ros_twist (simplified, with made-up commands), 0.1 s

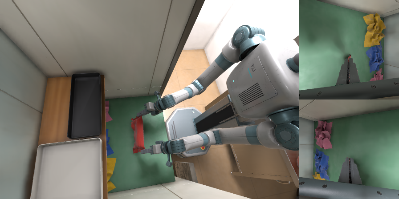R 614 -46 867, 64 2 -77, -77 1 -64, 3. L 613 199 867, 64 -3 -76, 76 2 64, 3. Base. Camera 697 257 1850, -16 -38 -91, -98 13 12

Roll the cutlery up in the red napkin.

right_twist: {linear: {x: 0.000, y: 0.000, z: 0.000}, angular: {x: 0.00, y: 0.00, z: 0.00}}
right_gripper: {position: 0.004}
left_twist: {linear: {x: 0.000, y: 0.000, z: 0.000}, angular: {x: 0.00, y: 0.00, z: 0.00}}
left_gripper: {position: 0.004}
cmd_vel: {linear: {x: 0.000, y: 0.000}, angular: {z: 0.00}}
